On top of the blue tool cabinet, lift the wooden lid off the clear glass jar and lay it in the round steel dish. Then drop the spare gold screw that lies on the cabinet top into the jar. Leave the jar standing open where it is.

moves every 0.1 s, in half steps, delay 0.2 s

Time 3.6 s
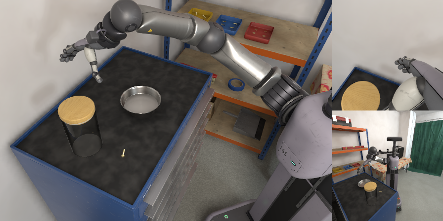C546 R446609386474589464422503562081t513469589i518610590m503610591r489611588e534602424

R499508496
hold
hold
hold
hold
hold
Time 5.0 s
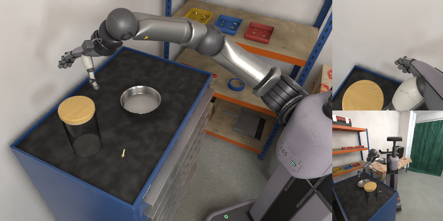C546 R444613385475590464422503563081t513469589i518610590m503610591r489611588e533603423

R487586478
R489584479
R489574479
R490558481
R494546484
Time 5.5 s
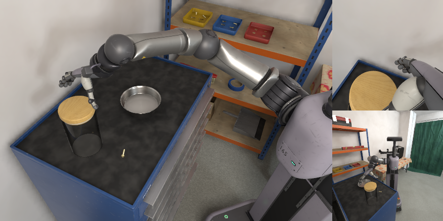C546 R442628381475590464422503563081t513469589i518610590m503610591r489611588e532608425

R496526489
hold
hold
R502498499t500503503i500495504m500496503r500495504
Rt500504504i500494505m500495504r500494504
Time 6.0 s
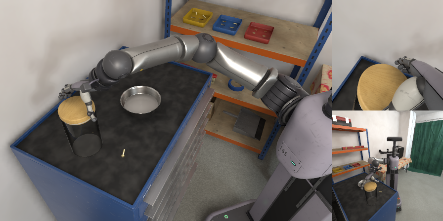C546 R440636379475590464422503563081t513469589i518610590m503610591r489611588e530611424

Rt500504504i500494505m500495504r500494504
Rt500503503i500494505m500495504r500495504
Ri500494505m500495504r500496503
Rt500502501i500493504m500495503r500496503
Rt500503502m500495504r500495503
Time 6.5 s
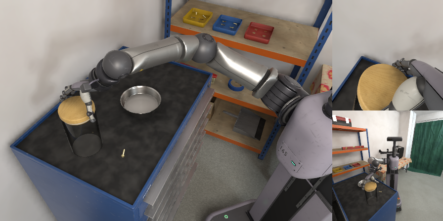C546 R440636379475590464422503563081t513473593i518604596m503605596r489604593e530611424

Rt500504502i500497501m500495503r500495503
Rt500503502m500495503r500496503
Rt500504502m500495503r500496503
Rt500504503m500501500r500496503
Rt500504503m500501500r500495503
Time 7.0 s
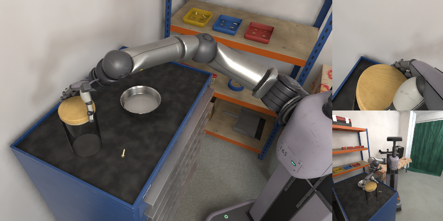C546 R440636379475590464422503563081t513478597i518599598m503597601r490597598e530611424

Rt500504502m500501499r500494503
Rt500504501r500494502
Rt500504502r500499500
hold
Rt500501500i500499500m500499500
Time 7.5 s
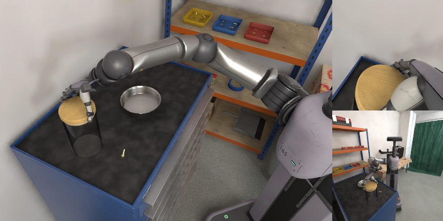C546 R440636379475590464422503563081t513484600i518598599m503597601r489592601e530611424

Rt500507502i500495502m500497501r500499500
Rt500513503i500492503m500495501r500497501
Rt500513503i500492503m500495501
Rt500513503i500492503m500495501
Rr500496501
hold
hold
Rt499512503r501498501
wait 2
R502484499
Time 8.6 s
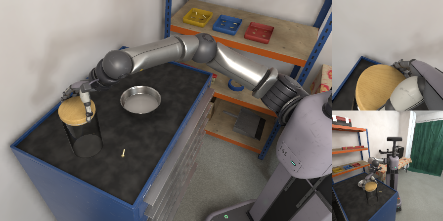C546 R440636379475590464422503563081t513488601i518596600m503595601r489591601e530611424

R502466499i499492503r500496501
R506442499500502500500
R513428507500504500500
R533436533502508500500e517486523
R555454562501512502500
R574482587501516502500
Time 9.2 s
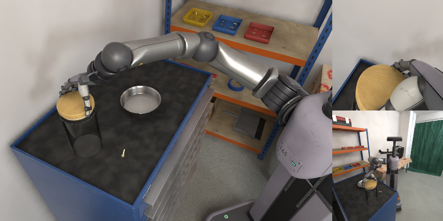C546 R440629379475590464423504564081t513488602i518596600m503595601r489591601e530608423

R586502598500518500500
R593524594500520500500
R595540586500520500500
R595556578502520500500
R594566572502518500500
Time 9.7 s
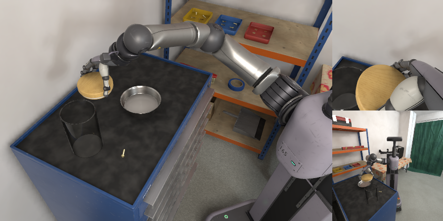C546 R454625396470590468430502571081t513488602i518596600m503595601r489591601e539610439

R591572565502518499500
R589574558500518498500
R583570550500518498500
R574566544500516500500
R563558538502514500500
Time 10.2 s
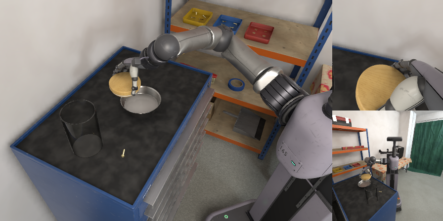C546 R472638411465590473440501580081t513488602i518596600m503595601r489591601e552621456

R556552534502512500500
R547542528
R538534521500508498500
R524520512
R511510505
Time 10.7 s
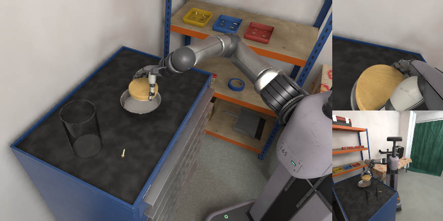C546 R485651420462590477448501586081t513488602i518596600m503595601r489591601e563632463

hold
hold
hold
hold
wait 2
R499500498
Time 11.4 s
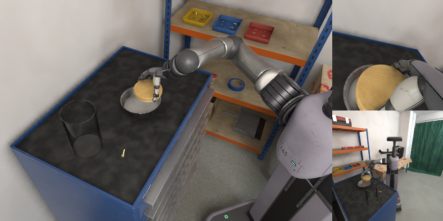C546 R487653422463590478450501587081t513488602i518596600m503595601r489591601e566635464

hold
hold
R500498498t499511503m500495502r502498501
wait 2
R484514506500498500500
R468532515
R458550519502496499500
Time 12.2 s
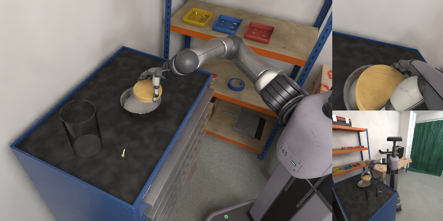C546 R487654422463590478450501587081t512487601i518595600m503595602r490591602e566635464

R463560518502496499500
R475560510
R489556504
R498546501t501513503i499494503m500496501r500499500
R500536500
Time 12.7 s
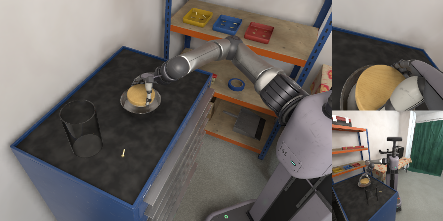C546 R480663425464591478448501586081t512487601i518595600m503594602r490591602e565635464

R500522498
Rr501497501
hold
hold
hold
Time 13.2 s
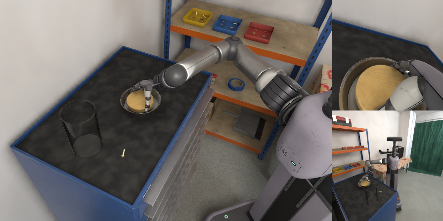C546 R480670426464591478448501586081t513488602i518597600m503595602r489591601e566636464

Rt499506501i500496501m500498500r500499500
Rt499500500i500500501m500500501r500500499
Rt500498499i500502499m500501499r500502499
Rt500496498i500502498m500502498r500503499
Rt498496498i500502497m500503497r500504498
Rt500497499i500502498m500503498
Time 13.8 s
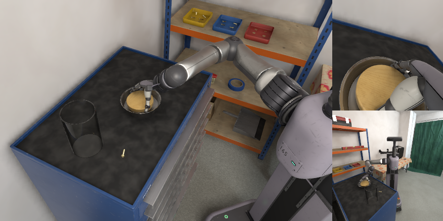C546 R480670426464591478448501586081t514487601i518599599m503596602r489592601e566636464

Rt498497499i499500500r500506496
Rt498497499i500499501
R500490498t498497498
R502474499t498497498
R502454499t499497498
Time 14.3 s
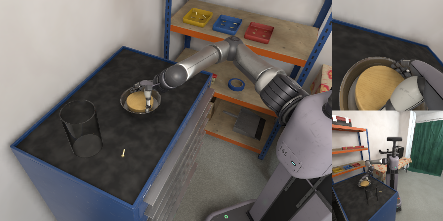C546 R480670426464590478449501586081t512483600i517600598m503599600r489599597e566636464

R502436499t502498499
R500424498t502499500
R500418498
R501420496
R500428498
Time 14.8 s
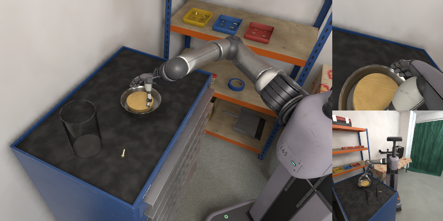C546 R480661426464590478448501586081t512479598i518600598m503599600r489600596e565635464

R500444498
R500466498
hold
hold
hold
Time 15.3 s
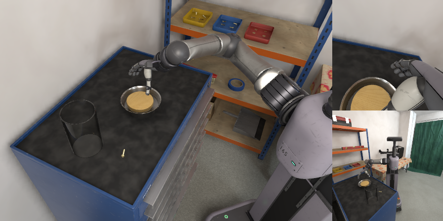C546 R480648426464591477448501586081t513479598i518600598m503599600r489600596e563632463

hold
Ri499499501m500499500
Rt500502501i498497502m500486502r500492503
Rt500506503i496493504m501456493r500464502
Rt501508505i496491505m502443474r502439481
Rt502508504i497492504m502455463r502446463
Rt500505502m502480474r503470462
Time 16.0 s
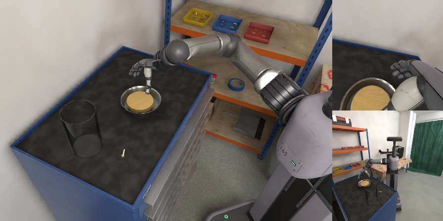C546 R480648426464591478448501586081t513481599i516597600m503581601r489588600e562631463

Rt499503501m501495489
Rm500499494
Rr500500495
R497502485502492499500t500509500i500493501r500500496
R492510463505480497500t500514496i500489496
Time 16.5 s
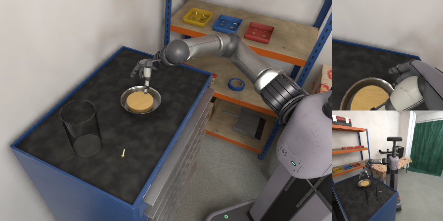C546 R480648426464591478448501586061t513489603i513589604m505537566r491533560e562631463

R487518441507466496500t500516489i500488493
R483524426510460494500t500513488i500488487
R482528420512456495500t500511491i500489490
R481528417512454495500t501511496i501490494
R481530417512454495500t501509498i501490498
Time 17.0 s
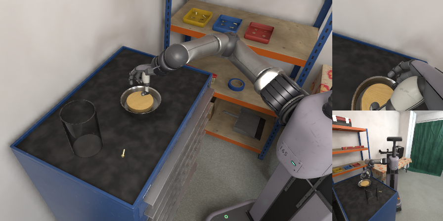C546 R478650418469592476436499577035t513507595i513573597m505537563r491533556e560630462

R481530417510454492500t501505499i501495500
R481532417510454492500i500495500
R481530417512454493500i500496500e459488472
R481530417512454495500e460488470
R481530417512454495500t500503500
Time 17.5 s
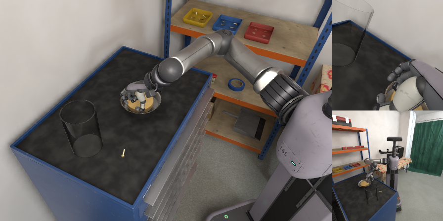C546 R475657401482595476415497553018t514518590i514561592m505537563r491533556e553625457

R482530420510454494500t500501500
R483530424510456494500t500502499i501496499m500500499r500501499
R486528431510462494500t500502500i500499500m500499500
R487524441507468496500t500503499i500497499m500500499
R492516455505476497500t500501501i499501501m500500501
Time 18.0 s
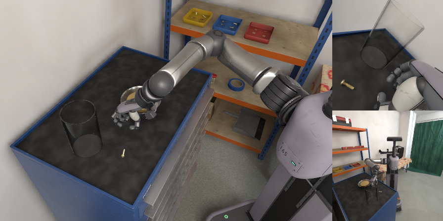C546 R471663385494598480403498522014t514520590i514557591m505537562r491534556e544622449

R496508474i500501500r500500501
hold
Ri500501500
hold
hold
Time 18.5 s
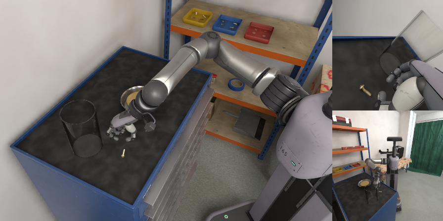C546 R469667377499598483400500506012t514522591i514556591m505536563r491534556e539620444

R501520486500502500500
R501542478500504500500
R500558473
R502558476502504500500
R502550484
R503536488
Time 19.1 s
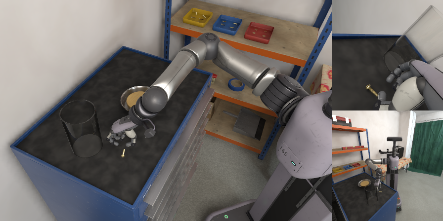C546 R469672374499598483400500508012t514522591i514557592m505537563r491534556e538621442

R501522494
R503510497
hold
Rt500504500i500496500
Rt501505500i501495500
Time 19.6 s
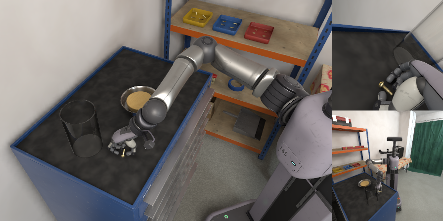C546 R469679372498599483400500509012t514522591i514557592m505537563r491534556e536622440

hold
Ri500495500
Ri500495500
Ri500495500
Rt500502500i501495500
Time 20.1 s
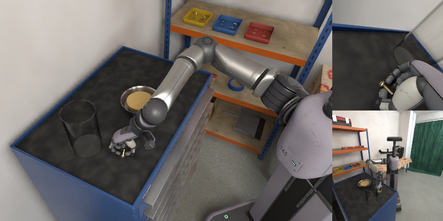C546 R470680372498599483400500509005t515527590i515552591m505537563r491534556e536622440

Ri501495500
Rt500503500
Rt499503501i500496500
Rt499500500i500499500
Rt500502499i500497498m500500498r500500499
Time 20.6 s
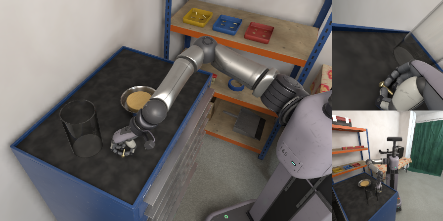C546 R469680372498599483400500509000t515529590i516545591m505536563r491534556e536622440

Rt501505497i501495496m500500497r500500497
Rt501506497i501494496
Rt501507498i501494497m500500497
Rr500500498
Rm500500497r500500498
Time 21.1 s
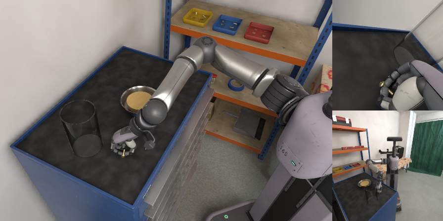C546 R469680372498599483400500509000t515530589i516543590m505537560r491534553e536622440

R500500498r500500498
Rm500500497r500500498
hold
Rm500500498r500501498
R500494498m500500498r500501498
R500480498
R500458498498504501500
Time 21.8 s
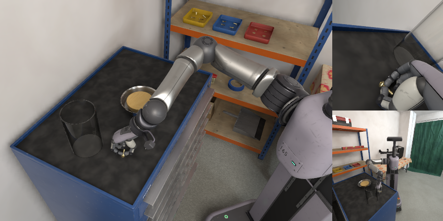C546 R469680372498599483400500509000t515531590i516543591m505537555r491535550e536622440

R500436500495510503500t501503498i501496498m500501499r500501498
R500414500490518506500t500501499i500498499r500501499e510484509
R500394502488524507500m500501501
R498378501484530508500r500499501
R495368503483534510500t500503499i500497499m500500502r500499502
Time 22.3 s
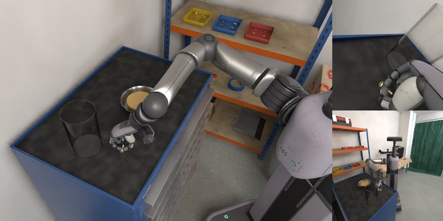C546 R469673372497598482401499512000t515530590i516544591m505537553r491536547e537620440

R489366504483536512500
R480366506481538512500
R458382511481536512500
R434410517481536510500
R415444521483532510500
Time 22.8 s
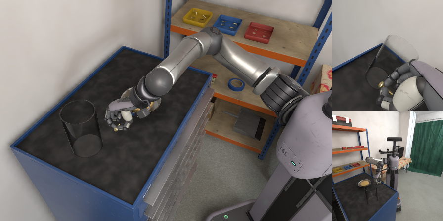C546 R467645373484594471407495536000t514530590i516544592m505538555r491535549e538613440

R409474521485530511500e473498459
R411494520487526509500t501504499i501496498e472508461
R422506518490522508500t501505498i501495497m500500499r500500499
R434514517492516506500t501506498i501494497r500501499
R450520513t501503499i501497498
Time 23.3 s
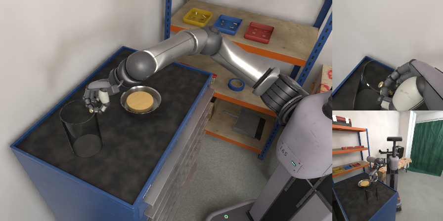C546 R450633377471589465418495557000t514530590i516544592m505538555r491535549e535610432

R467518509
R483512504m500500501r500500501
Rr500499501
hold
hold
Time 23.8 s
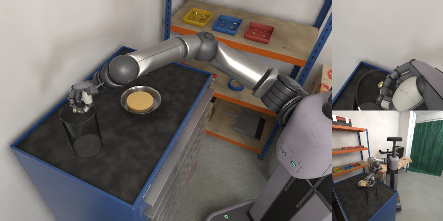C546 R439637379466587464422496563000t515530590i517543592m505538554r491536548e531612428

hold
hold
R504496499
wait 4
Rt500502499i500498499
Rt500499500i500499500
Rt500498500i500501500
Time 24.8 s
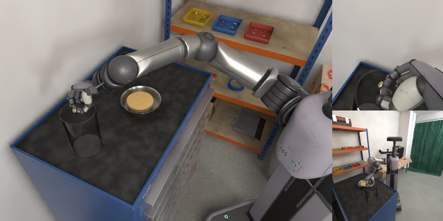C546 R439637379466587464422495563000t515530590i517543592m505538555r491535549e531612428

Rt500497500i500503500
Rt500496500i500504500
Rt500494500i499510500m500500502r500499502
Rt500497500i499508500m500499504r500499504
Rt500499500m500500505r500499504
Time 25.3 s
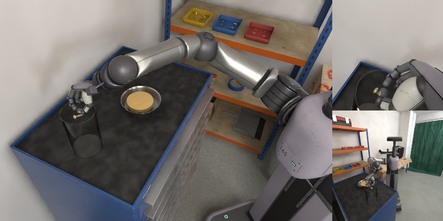C546 R439637379466587464422495563002t515527590i517546592m505538555r491535549e531612428

Ri499502500m500500504r500500504
Rm500500503
R507488497t499492501i498508500
R513468499t498484502i498516501m500500502
R527446500t498483508i498523510m500500501
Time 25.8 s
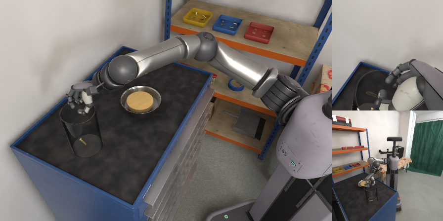C546 R439637379466587464422495563009t515524590i515554592m505537561r491534554e531612428

R544430504t499482511i499524512
R565428505t501479510i500517509r500500501
R579436506
R584450508t500490501i501504500
R583460507i500502499
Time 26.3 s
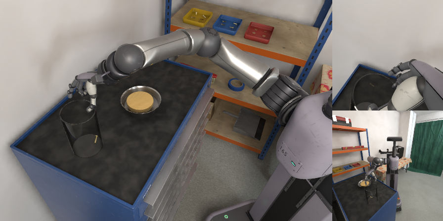C546 R444629380466587464422495563044t513503601i512583604m505537562r491534555e534608430

R574470507
R567476506
R550482504
hold
R513494499
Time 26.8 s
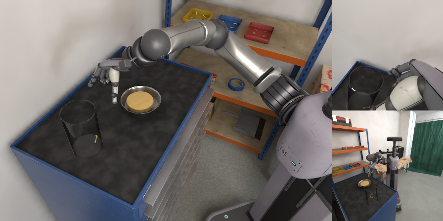C546 R461619382465587464422495563059t513490603i513586605m505537562r491534556e541606439

hold
hold
hold
hold
hold
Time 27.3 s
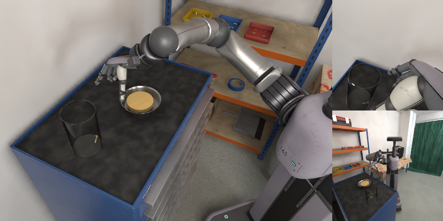C546 R464618383466587464422495563059t513490603i513585605m505537562r491534556e542606440

hold
hold
hold
hold
hold
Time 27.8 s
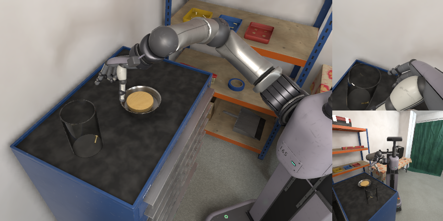C546 R464618383466587464422495563059t513490603i513585605m505537562r491534556e542606440

hold
hold
hold
hold
hold
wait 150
done
